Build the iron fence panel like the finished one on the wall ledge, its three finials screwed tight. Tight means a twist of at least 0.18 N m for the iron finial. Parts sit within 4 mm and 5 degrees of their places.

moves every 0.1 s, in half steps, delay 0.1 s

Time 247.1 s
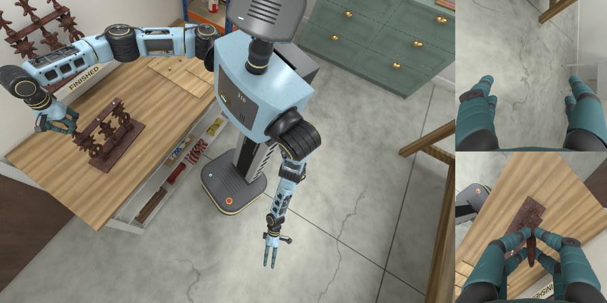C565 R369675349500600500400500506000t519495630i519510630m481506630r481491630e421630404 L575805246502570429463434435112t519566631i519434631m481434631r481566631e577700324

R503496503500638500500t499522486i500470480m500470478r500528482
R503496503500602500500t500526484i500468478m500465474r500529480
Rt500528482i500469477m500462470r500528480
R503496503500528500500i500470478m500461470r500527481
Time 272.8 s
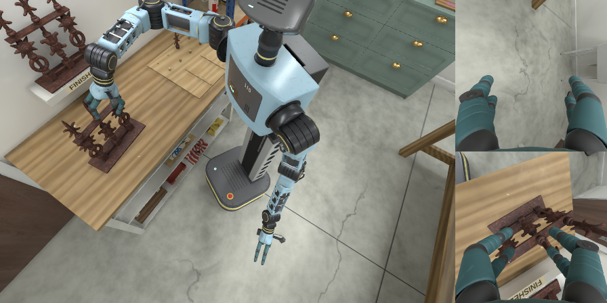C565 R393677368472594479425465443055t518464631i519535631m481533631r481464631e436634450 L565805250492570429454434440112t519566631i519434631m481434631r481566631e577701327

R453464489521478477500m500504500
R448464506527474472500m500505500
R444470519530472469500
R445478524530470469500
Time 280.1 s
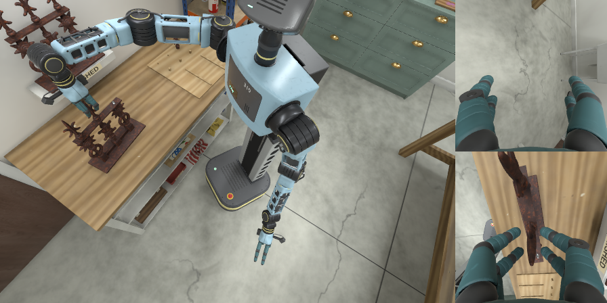C565 R380675370500600500421500562028t518477631i519522631m481523631r481479631e433629424 L565805250492570429454434440112t519566631i519434631m481434631r481566631e577701327

R501478502m500499500
R502456501
R504434501
R503420503499500502500t500501500i500499500m500499500
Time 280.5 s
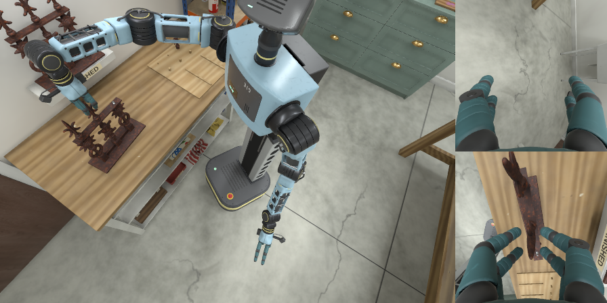C565 R379670370500600500421500562028t518477631i519522631m481522631r481479631e433627423 L565805250492570429454434440112t519566631i519434631m481434631r481566631e577701327

R505416518504500509500t500505499i500494499m500494499r500505499
R505418541505500518500t500501500i500499500m500499500r500499500
R506440579507498525500t500505498i500494498m500493498r500506498e502476592
R509462613507498525500t501500500i500501500m500501500r500499501e510488630
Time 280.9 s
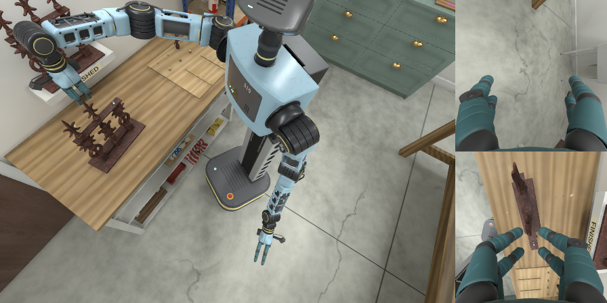C565 R379657375492600502421493561022t518481631i519519631m481519631r481480630e434622429 L565805249492570429454434440112t519566631i519434631m481434631r481566631e577701327

R515488642506498523500t500503499i500496499m500496499r500504499
R519508656505498518500t500505499i500492498m500492498r500507498
R524522661506498516500t500507498i500488497m500489497r500511497
R528530660505498512500t500497501i500504501m500504501r500497501
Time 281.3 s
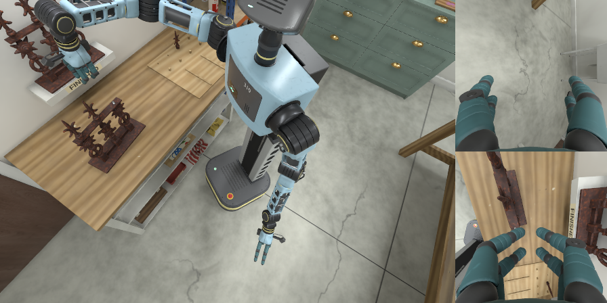C565 R381657398480598505422482560009t519486629i519511629m481512629r481487629e438624453 L565805250492570429454434440112t519566631i519434631m481434631r481566631e577701327

R531534659504500509500t500495502
R533536658504500507500
R537538659
R539540659503500505500r500499501
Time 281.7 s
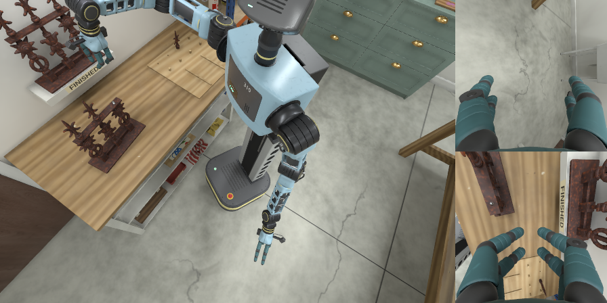C565 R386662422475597506423476559021t519481631i519518630m481519631r481482630e449629474 L565805250492570429454434440112t519566631i519434631m481434631r481566631e577701327

R542540656
R545542655503498503500
R545542653
R548544651e613520562
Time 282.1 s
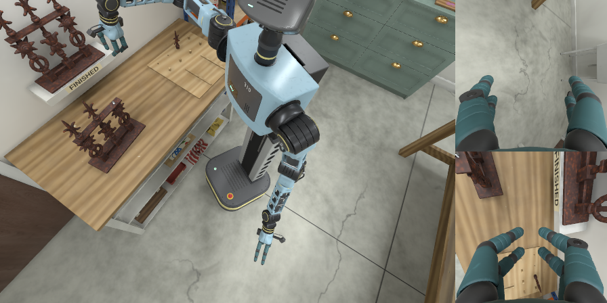C565 R392669447473596507423474559022t519481631i519519631m481519631r481481631e466633489 L565805250492570429454434440112t519566631i519434631m481434631r481566631e577701327

R550544650e615524550
R553544649501500498500
R555544649501500496500
R557546648
